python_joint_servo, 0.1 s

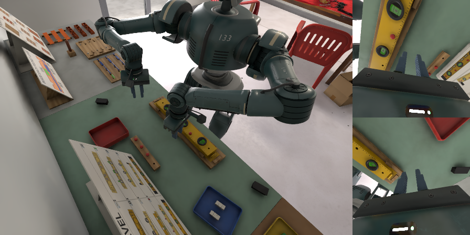R joints 76 53 -74 127 -94 98 27, 357 -184 112, 0 1 -100, 71 -70 0, 23. L joints 104 26 -110 107 -80 73 -12, 405 70 93, -2 1 -100, 100 1 -2, 23. Torso joints 367. Base. Camera 763 296 707, -53 -35 -77, -60 80 5
right.servo_j([1.320, 0.920, -1.296, 2.212, -1.648, 1.709, 0.470])
right.gripper.move(0.023)
left.servo_j([1.821, 0.448, -1.927, 1.875, -1.404, 1.283, -0.202])
left.gripper.move(0.023)
torso.move(0.367)
base.move(0.000, 0.000, 0.000)

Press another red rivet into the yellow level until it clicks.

right.servo_j([1.321, 0.920, -1.296, 2.212, -1.647, 1.709, 0.470])
left.servo_j([1.777, 0.323, -1.929, 1.623, -1.379, 1.281, -0.327])
